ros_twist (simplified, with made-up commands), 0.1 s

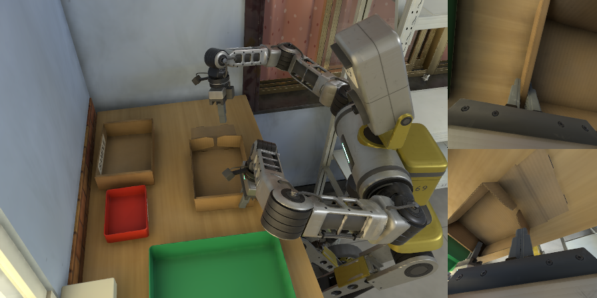R 439 -282 114, -8 26 -96, -26 -94 -23, 0. L 389 6 24, 25 2 -97, 10 -100 0, 9. Base. Camera 453 740 940, -1 -73 -69, -100 2 -1

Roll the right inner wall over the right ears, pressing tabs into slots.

right_twist: {linear: {x: -0.037, y: -0.213, z: 0.003}, angular: {x: -0.28, y: -0.15, z: 0.53}}
right_gripper: {position: 0.005}
left_twist: {linear: {x: 0.000, y: 0.020, z: 0.000}, angular: {x: -0.03, y: 0.00, z: -0.04}}
left_gripper: {position: 0.006}
cmd_vel: {linear: {x: 0.000, y: 0.000}, angular: {z: 0.00}}
